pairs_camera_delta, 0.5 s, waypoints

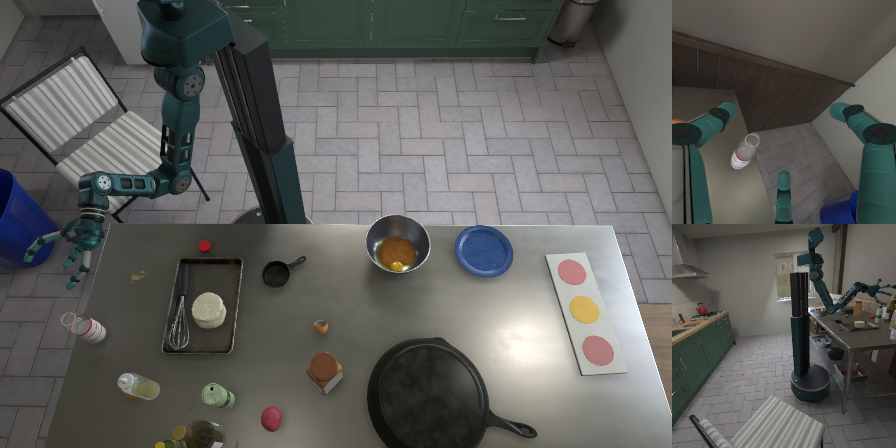R -735 116 1162, -61 79 -2, -75 -57 33, 119, tips 0 -68 153, 59 34 153, -58 34 153. Base. Camera 2306, -2 -48 -88

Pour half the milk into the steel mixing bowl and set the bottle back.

position x=+2 y=+23 z=+43 grip=-1 thumb thumb_x=+0 thumb_y=+1 thumb_z=+0 index index_x=+1 index_y=+0 index_z=-1 middle middle_x=-1 middle_y=+0 middle_z=-1 | base forward=+0 left=+0 turn_left=+0.0
